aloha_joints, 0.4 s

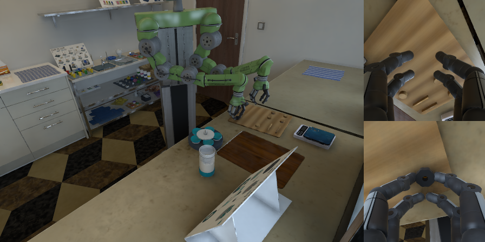R joints -59 26 46 23 141 116 -85, 365 277 25, 0 0 -100, 26 -97 0, 23, tips 18 -18 146, 18 21 146, -18 9 142, -18 -8 142. L joints 44 -33 87 61 114 155 -26, 338 447 93, -1 0 -100, 10 99 0, 34, tips 18 25 147, 18 -25 147, -18 -25 147, -18 25 147. Torso joints 752. Base. Camera 1434 -332 759, -82 19 -54, 25 97 -5
[0.765, -0.577, 1.522, 1.067, 1.985, 2.704, -0.453, 0.27, 0.018, 0.025, 0.147, 0.018, -0.025, 0.147, -0.018, -0.025, 0.147, -0.018, 0.025, 0.147, -1.030, 0.450, 0.801, 0.403, 2.465, 2.030, -1.482, 0.18, 0.018, -0.018, 0.146, 0.018, 0.021, 0.146, -0.018, 0.009, 0.142, -0.018, -0.008, 0.142, 0.752, 0.000, 0.000, 0.000]

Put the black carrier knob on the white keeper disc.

[0.765, -0.577, 1.522, 1.067, 1.985, 2.705, -0.453, 0.27, 0.018, 0.026, 0.147, 0.018, -0.025, 0.147, -0.018, -0.025, 0.146, -0.018, 0.025, 0.147, -1.030, 0.445, 0.878, 0.388, 2.417, 2.114, -1.530, 0.06, 0.018, -0.006, 0.142, 0.018, 0.003, 0.140, -0.018, 0.005, 0.140, -0.018, -0.003, 0.140, 0.752, 0.000, 0.000, 0.000]
